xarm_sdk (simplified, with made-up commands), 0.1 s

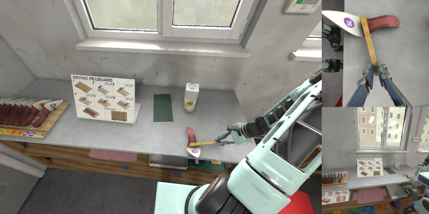R 388 -162 41, 14 38 -91, 96 17 21, 13. Base. Head 6 49. Camera -2 143 762, 66 7 -75, 10 -99 0
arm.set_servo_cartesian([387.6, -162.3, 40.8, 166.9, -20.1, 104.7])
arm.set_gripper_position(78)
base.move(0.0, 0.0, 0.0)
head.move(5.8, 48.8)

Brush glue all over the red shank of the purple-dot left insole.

arm.set_servo_cartesian([389.0, -173.7, 41.6, 166.9, -19.9, 104.6])
arm.set_gripper_position(55)
base.move(0.0, 0.1, 0.0)
head.move(5.6, 48.7)
